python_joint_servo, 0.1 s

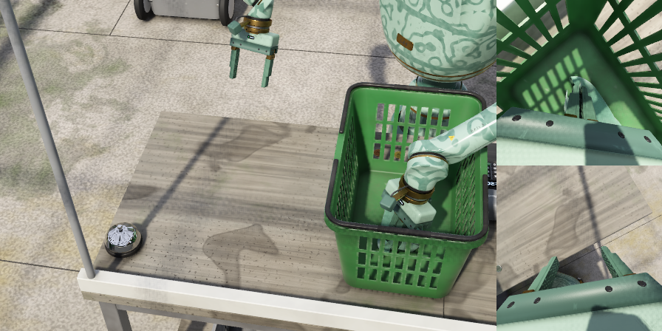R joints 81 43 -95 103 -137 68 21, 524 -150 123, 37 21 -90, 49 -87 -1, 79. L joints 87 58 -112 79 102 -53 31, 537 419 58, 28 -5 -96, -12 -99 2, 3. Torso joints 401. Camera 1307 1166 1301, -36 -62 -70, -84 54 -5
right.servo_j([1.418, 0.742, -1.655, 1.800, -2.394, 1.190, 0.358])
right.gripper.move(0.079)
left.servo_j([1.518, 1.014, -1.959, 1.374, 1.773, -0.920, 0.537])
left.gripper.move(0.003)
torso.move(0.401)

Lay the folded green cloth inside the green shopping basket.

left.servo_j([1.507, 1.013, -1.953, 1.366, 1.766, -0.901, 0.510])
